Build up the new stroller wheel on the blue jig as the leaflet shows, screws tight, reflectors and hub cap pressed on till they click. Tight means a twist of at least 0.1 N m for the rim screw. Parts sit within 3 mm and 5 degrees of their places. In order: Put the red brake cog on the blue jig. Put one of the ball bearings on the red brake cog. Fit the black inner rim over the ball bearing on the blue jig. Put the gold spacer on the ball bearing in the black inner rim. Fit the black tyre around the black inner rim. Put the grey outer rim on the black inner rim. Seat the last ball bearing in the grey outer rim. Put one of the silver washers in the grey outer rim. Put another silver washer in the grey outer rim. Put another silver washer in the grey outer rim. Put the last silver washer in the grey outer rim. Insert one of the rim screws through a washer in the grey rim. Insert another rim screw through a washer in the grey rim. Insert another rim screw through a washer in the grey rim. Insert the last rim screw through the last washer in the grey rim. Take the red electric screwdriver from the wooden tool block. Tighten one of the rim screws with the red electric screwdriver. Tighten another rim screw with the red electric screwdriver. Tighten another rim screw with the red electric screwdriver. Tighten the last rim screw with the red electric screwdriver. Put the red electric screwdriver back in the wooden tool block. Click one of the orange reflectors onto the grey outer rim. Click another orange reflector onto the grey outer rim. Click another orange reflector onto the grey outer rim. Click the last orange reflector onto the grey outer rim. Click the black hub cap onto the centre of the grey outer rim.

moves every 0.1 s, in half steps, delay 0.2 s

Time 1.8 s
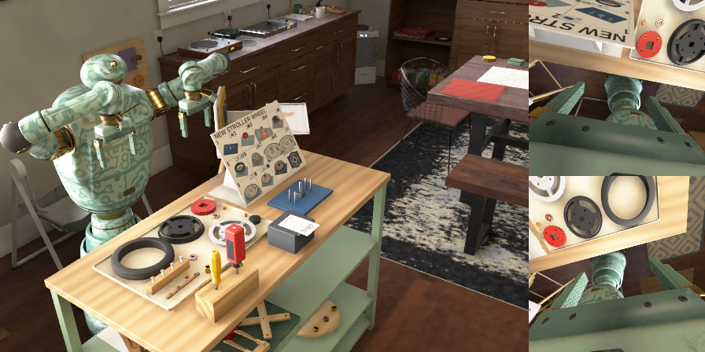C528 R378684637500600500437500422110e313650613 L430693714499600500437500422110e450649783

hold
R498494501 L498494501
R497482503e496480506 L498484501e490476507
R497468503e491462510 L497470503e482454510
R497456503499500498500e490450513 L495456504499500498500e481444510
R497448503e491446515 L497446503e480440509
R498444501e492442517 L498444501e479440507
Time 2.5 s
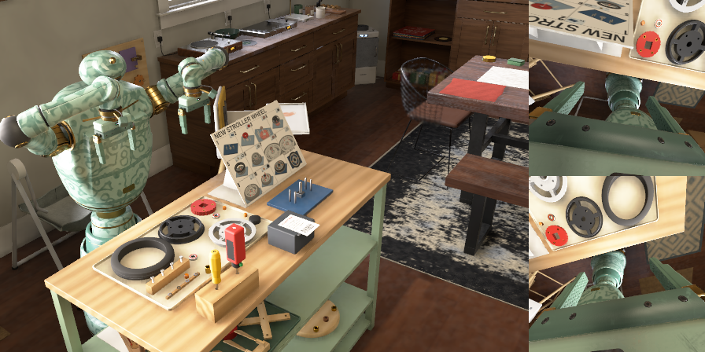C528 R378678637500600500437500422110e312643615 L430687714500600500437500422110e447641784

R500448500e494446516 L500448500e481444506
R500454500e495452513 L500454500e484450504
R500458500e497454512 L500456500e487452505
R498460501e496454510 L498458501e489456505
R498460501e496454510 L500460500e489456505
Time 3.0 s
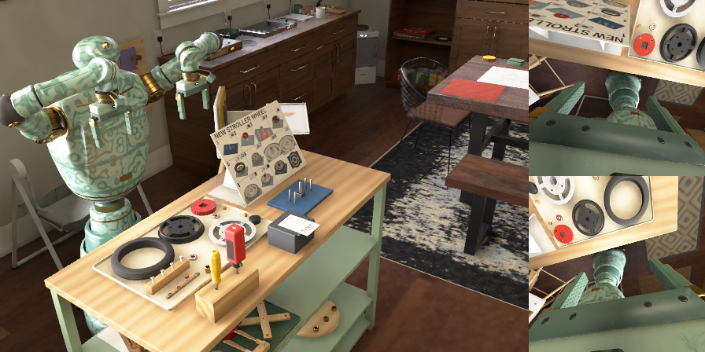C528 R378664637500600500437500422110e310629619 L430674714500600500437500422110e442626785

R500460500e498456510 L500460500e489456505
R500460500e498458510 L501460502e490456502
R500462500e498456510 L500462500e491458504
R500462500e498456510 L500462500e490456502
R500464500e499458509 L500464500e492458501
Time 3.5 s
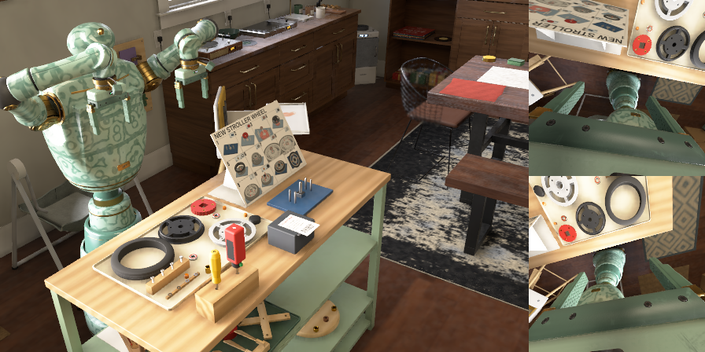C528 R378654637500600500437500422110e309617622 L430663714500600500437500422110e439614786

R502472499500500500500e500462504 L500472500e494462500
R502486499e501476502 L502486499500500500500e496474502
hold
hold
hold
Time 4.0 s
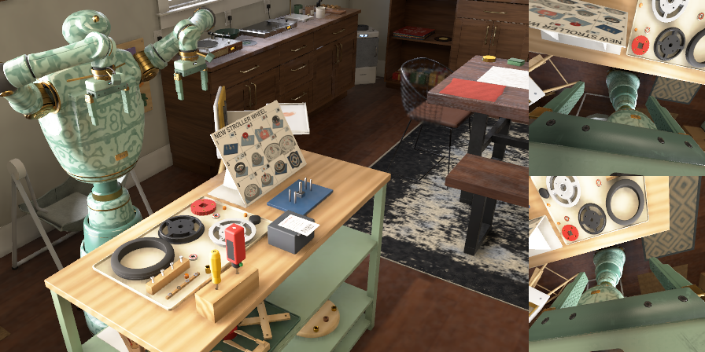C528 R378649637500600500437500422110e309610623 L430658714500600500437500422110e438606786

hold
hold
B500499500
B499497502
B498493504
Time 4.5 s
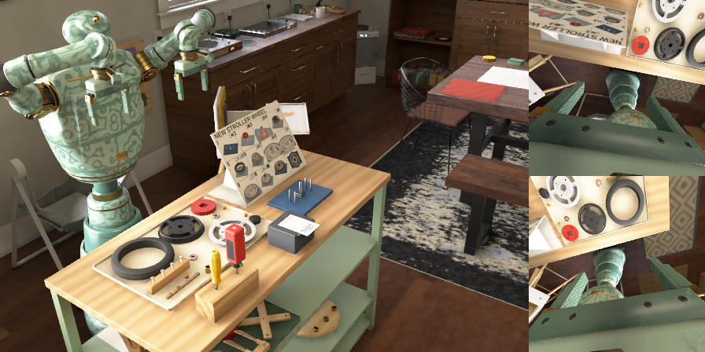C528 R378648637500600500437500422110e309610623 L430658714500600500437500422110e438606786

B497490505
B496486506
B495483508
B494480510
B493476512
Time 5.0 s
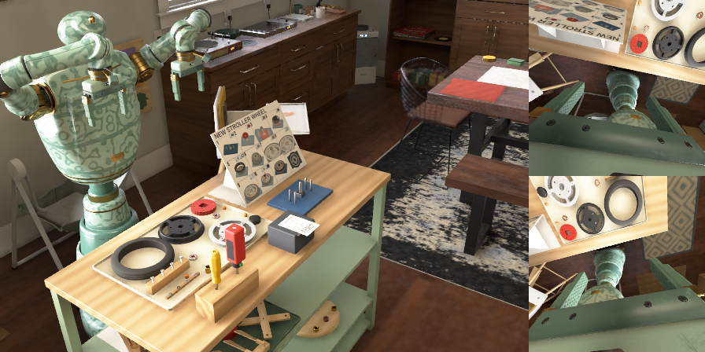C528 R375648634500600500439500421110e306610619 L426658712500600500439500421110e432606784

B492473514
B491470515
B490467516
B490465517
B489463518
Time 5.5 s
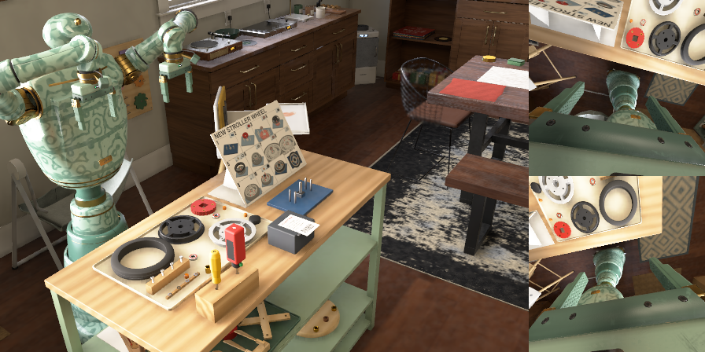C528 R368648628500600500443500418110e300610609 L414658708500600500443500418110e417606781

B488460520
B488458521
B487455522
B487453523
B486452524
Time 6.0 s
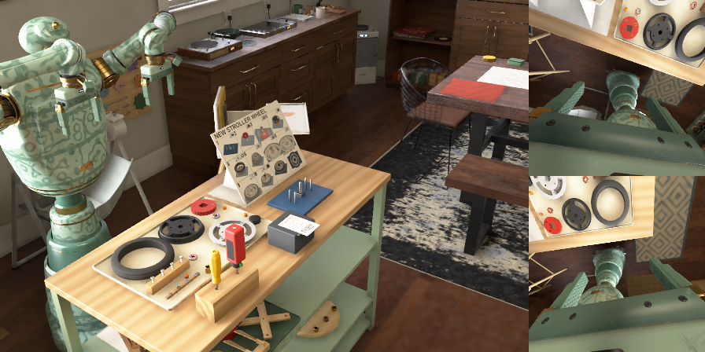C528 R358648618500600500450500414110e292610594 L399658702500600500449500414110e395606774

B486451524
B486449525
B486448525
B485449525
B485448526
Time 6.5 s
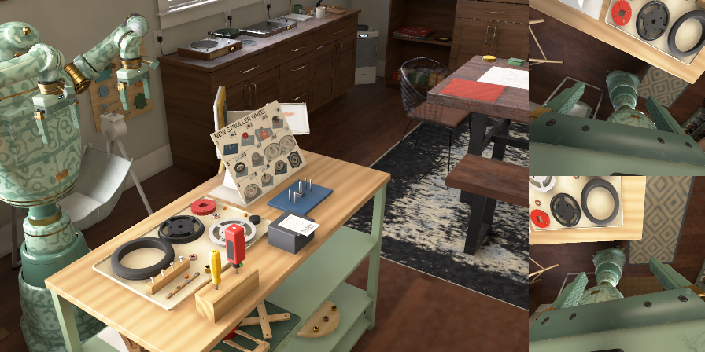C528 R346648603500600500459500409110e284610575 L378658690500600500458500409110e370606764

B485447526
B485448526
B485447526
B485448526
B485448525
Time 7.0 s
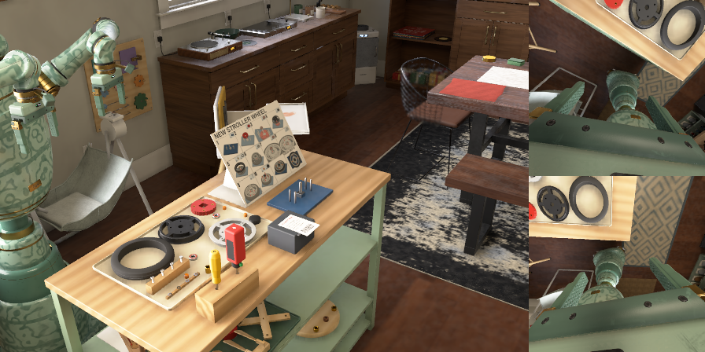C528 R337648589500600500468500405110e277610554 L359657679500600500468500405110e345606750

B485448524
B486450524
B487452523
B488452524
B489456523
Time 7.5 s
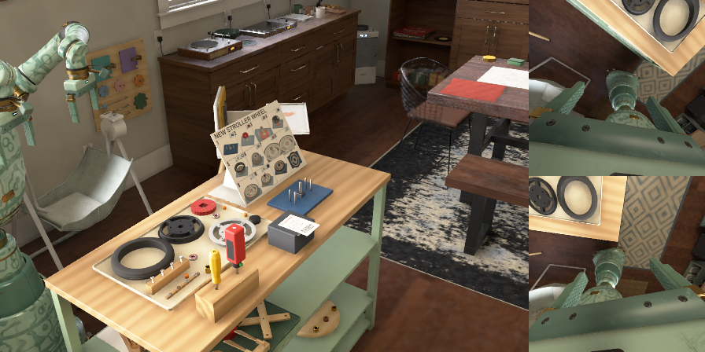C528 R329649573500600500475500403110e270611532 L345658665499600501475500403110e322605732

B488458522
B488460520
B489462518
B490465517
B490468516
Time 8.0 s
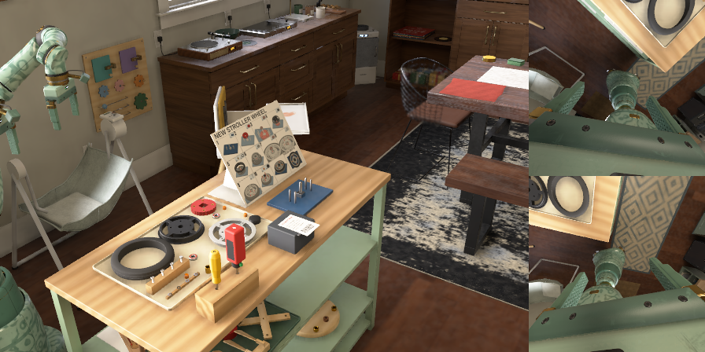C528 R323648560500600500484500401110e268610513 L331657653500600500484500401110e303605719

B490470515
B491473513
B493476512
B494479511
B495483509
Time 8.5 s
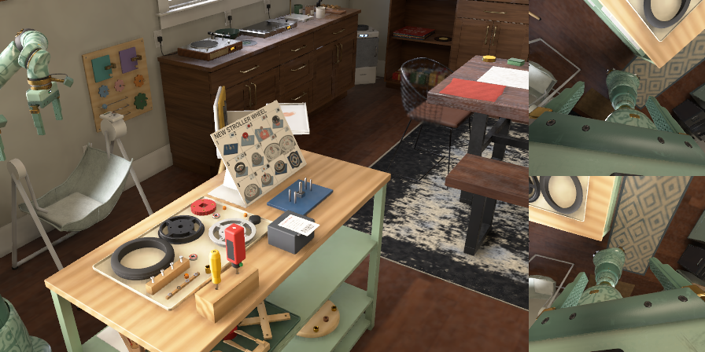C528 R320648552500600500489500401110e267610501 L322657644500600500489500401110e291605708

B496485507
B497489505
B497492503
B498496502
B500497502
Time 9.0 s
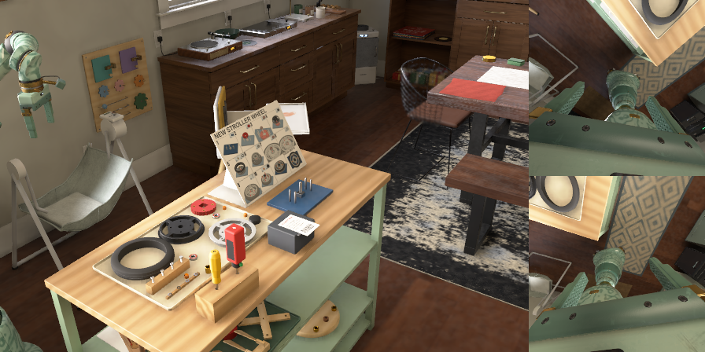C528 R319648548500600500491500400110e267610495 L320657641500600500491500400110e286605703

B501492504
B502483508
B503474512
B504466516
B505458520
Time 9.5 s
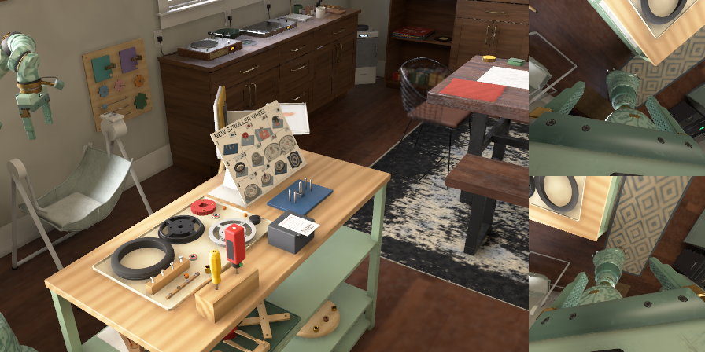C528 R320648544500600500493500400110e269610490 L319657637500600500493500400110e284605698

B505451523
B507446526
B508444527
B508441528
B508439529
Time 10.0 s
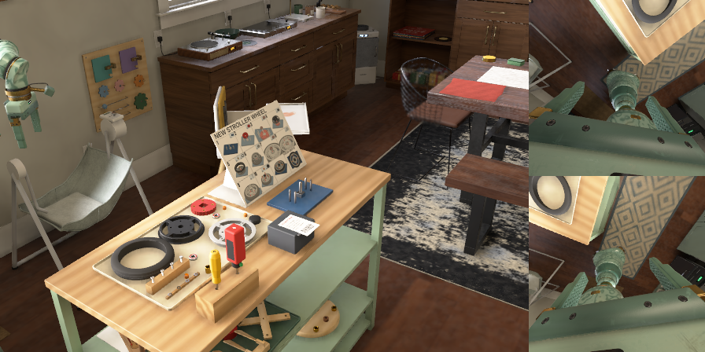C528 R327648527500600499502499400110e283610471 L318658620499600500502500400110e277606679

B509438530
B508440528
B508442527
B507447525
B506452523
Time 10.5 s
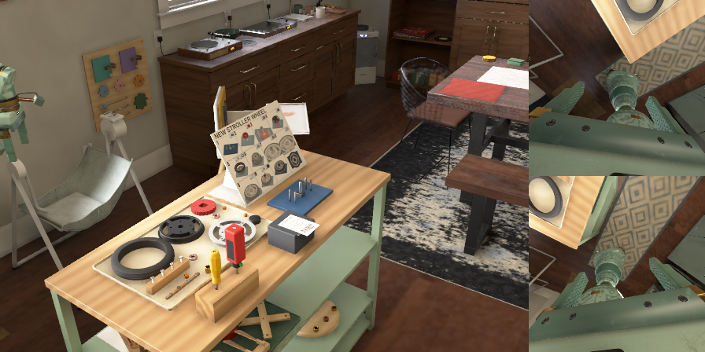C528 R337648506500600500512500401110e299610447 L318657597500600500512500401110e272606653

B505459519
B504465517
B503474513
B502483508
B501492504
